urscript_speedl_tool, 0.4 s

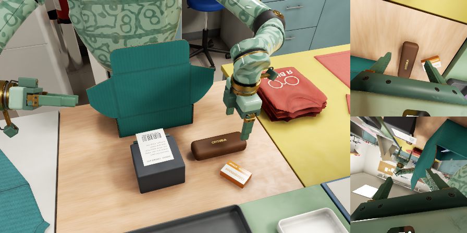R -253 445 535, 96 24 15, -26 57 78, 89. L 160 560 570, 0 100 3, 26 3 -97, 88. Base. Camera 656, -1 68 73, 100 2 0

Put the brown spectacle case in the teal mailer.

speedl(in_tool([0.000, 0.000, 0.000, 0.00, 0.00, 0.00]), a=5) # right
rq_move(49) # right
speedl(in_tool([-0.001, 0.006, 0.037, 0.00, 0.00, 0.00]), a=5) # left
rq_move(50) # left
set_base([0.000, 0.000, 0.000])
